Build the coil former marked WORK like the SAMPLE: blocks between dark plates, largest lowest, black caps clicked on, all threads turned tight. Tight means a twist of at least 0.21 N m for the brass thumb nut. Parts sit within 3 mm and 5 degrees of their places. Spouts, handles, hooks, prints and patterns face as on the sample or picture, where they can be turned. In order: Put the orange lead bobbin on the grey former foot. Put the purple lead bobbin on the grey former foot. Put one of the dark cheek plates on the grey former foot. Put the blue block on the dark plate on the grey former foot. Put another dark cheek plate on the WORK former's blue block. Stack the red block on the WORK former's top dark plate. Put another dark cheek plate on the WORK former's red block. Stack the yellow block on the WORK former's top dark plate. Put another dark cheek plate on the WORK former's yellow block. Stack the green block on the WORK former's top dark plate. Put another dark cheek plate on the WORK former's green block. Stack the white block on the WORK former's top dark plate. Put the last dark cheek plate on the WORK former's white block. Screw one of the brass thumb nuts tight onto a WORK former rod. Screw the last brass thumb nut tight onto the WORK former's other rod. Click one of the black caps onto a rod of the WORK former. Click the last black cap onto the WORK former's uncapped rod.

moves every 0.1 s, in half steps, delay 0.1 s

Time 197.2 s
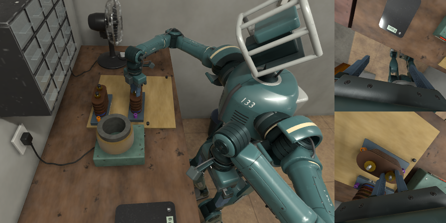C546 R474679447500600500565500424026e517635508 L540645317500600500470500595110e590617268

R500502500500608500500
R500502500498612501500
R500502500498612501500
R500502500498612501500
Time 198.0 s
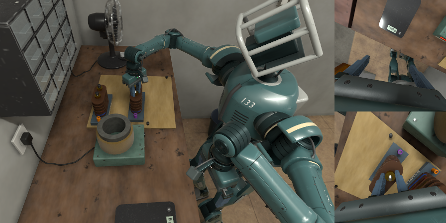C546 R474680447500600501415501447026e517635507 L540645317500600500470499595110e590617268

R500502500499612503500
R500502500499614503500
R500502500499612503500e504492505
R500502500499612503500
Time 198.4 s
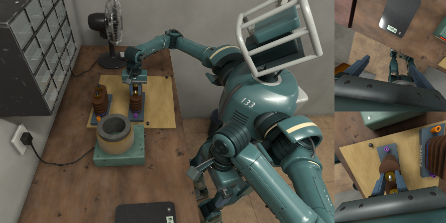C546 R474680447500600500401500517026e517635507 L540645317500600500470500595110e590617268

R500502500499612503500
R500502500500612500500
R500502500500612500500
R500502500500612500500
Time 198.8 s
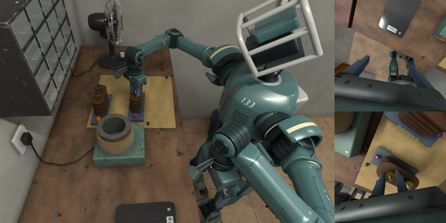C546 R474680447500600500446500584026e517635508 L540645317500600500470500595110e590617268

R500502500498612501500
R500502500499612503500
R500502500500612500500
R500502500498612501500
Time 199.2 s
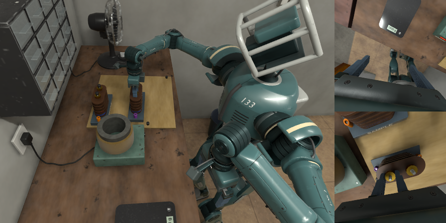C546 R474680447500600500525500597026e517636507 L540645317500600500470499595110e590617268

R500502500498612501500e500496500
R500502500498612501500
R500502500498614501500
R500502500498608501500
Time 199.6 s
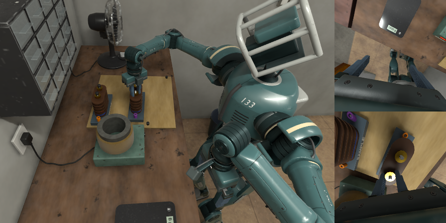C546 R474680447500600500589500546026e517635508 L540645317500600501470499595110e590617268

R500502500500578500500
R500502500501544502510
R500502500501520502508
hold
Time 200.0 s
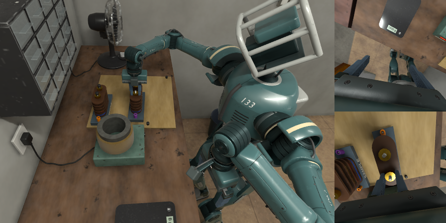C546 R474680447500600500600500499032e517636508 L540645317500600500470499595110e590617268

hold
hold
hold
R500498500500454500500
R500498500499410498500
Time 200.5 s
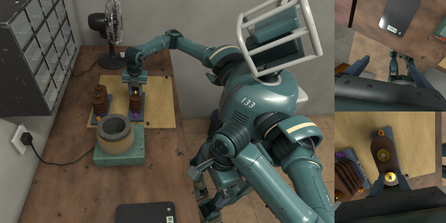C546 R474680447500600500599500510034e517636508 L540645317500600500470500595110e590617268

R500500500499392498500e500496500
R499500498500392500500
R500500500501392502500
R500500500502392499500
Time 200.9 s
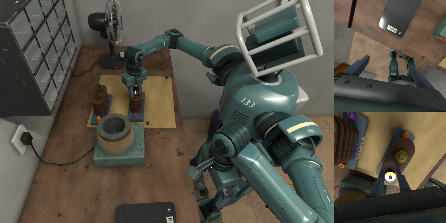C546 R474680447500600500562500578034e517635508 L540645317500600500470500596110e590617268

R500500500502392499500
R500500500500390500500e500496500
R500500500500392500500
R500500500500392500500
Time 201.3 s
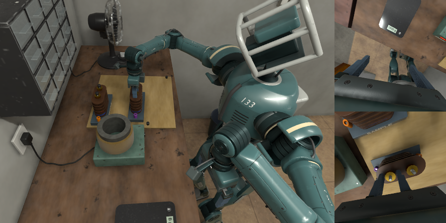C546 R474680447500600500487500599034e517635508 L540645317500600500470500595110e590617268

R500500500502390499500
R500500500502390499500
R500500500500392500500
R500500500500392500500e500496500
